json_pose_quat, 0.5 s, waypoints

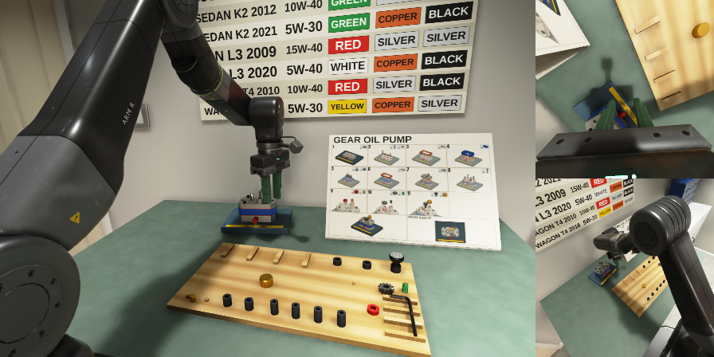R 669 -116 129, 1 1 -100, -91 41 0, 32. Base. Camera -94 -308 410, 93 25 -28, 24 -97 -5
{"arm": {"position": [0.669, -0.116, 0.129], "rotation": [0.004, -0.541, 0.841, 0.001], "gripper": 0.032}, "base": [0.000, 0.000, 0.000]}

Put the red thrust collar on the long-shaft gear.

{"arm": {"position": [0.522, -0.250, 0.104], "rotation": [0.002, -0.622, 0.783, 0.000]}}
